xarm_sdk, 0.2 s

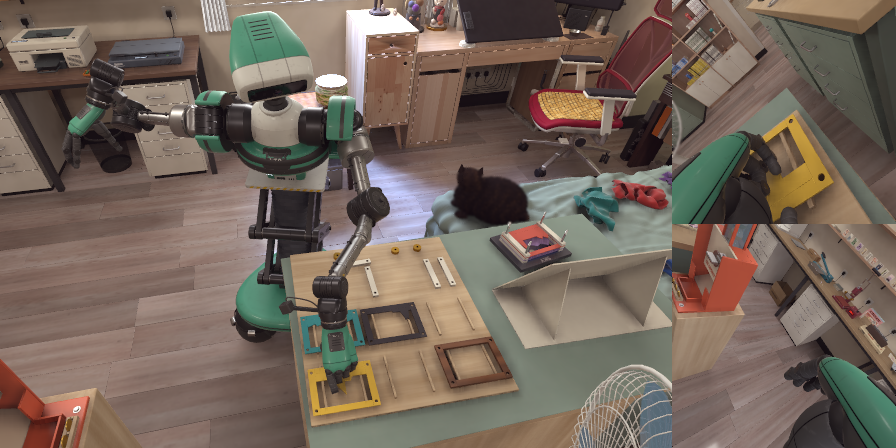R 327 -449 309, 0 0 -100, 76 -65 0, 96, tips 15 -12 123, 21 106 124, 4 106 125, -13 107 122, -28 104 102. L 752 238 11, 0 0 -100, -97 -26 0, 22, tips 16 -21 106, 17 -72 107, 7 -44 66, -10 -41 58, -21 -41 53. Base. Camera 1248 294 925, -75 -7 -66, -9 100 0
right.set_servo_cartesian([326.6, -449.4, 308.8, -179.9, -0.1, 49.4])
right.set_gripper_position(850)
right.move_thumb(15.0, -12.1, 123.1)
right.move_index(21.1, 105.7, 124.2)
right.move_middle(4.0, 106.3, 125.3)
right.move_ring(-12.5, 106.7, 121.6)
right.move_little(-28.1, 104.4, 102.2)
left.set_servo_cartesian([751.5, 237.6, 11.0, 180.0, -0.2, -75.1])
left.set_gripper_position(196)
left.move_thumb(16.3, -20.9, 106.3)
left.move_index(16.7, -72.3, 107.0)
left.move_middle(6.5, -43.9, 66.4)
left.move_ring(-9.6, -41.0, 58.5)
left.move_little(-21.0, -40.6, 52.6)
base.move(0.0, 0.0, 0.0)

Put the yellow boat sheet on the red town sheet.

right.set_servo_cartesian([326.9, -449.1, 308.8, -179.9, -0.1, 49.4])
right.move_thumb(14.9, -12.0, 123.1)
right.move_middle(3.9, 106.3, 125.3)
left.set_servo_cartesian([751.7, 238.0, 14.1, 180.0, -0.2, -75.1])
left.set_gripper_position(64)
left.move_thumb(16.3, -24.7, 105.4)
left.move_index(16.8, -67.5, 106.0)
left.move_middle(6.5, -43.9, 66.3)
left.move_ring(-9.7, -41.2, 58.2)
left.move_little(-20.7, -40.7, 52.6)
base.move(-0.1, 0.0, 0.0)
